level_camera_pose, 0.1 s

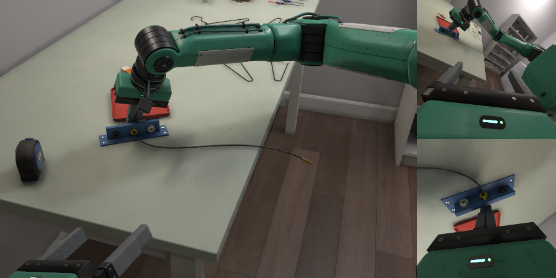R -172 529 851, -35 91 24, -92 -28 -28, 1. L -130 424 398, 46 8 88, 81 -44 -38, 110. Camera 553, 0 56 83, 100 0 0
R457632463465591524408472472001 L467606350546508588581456462110

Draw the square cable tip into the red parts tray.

R457631467467591526406472478000
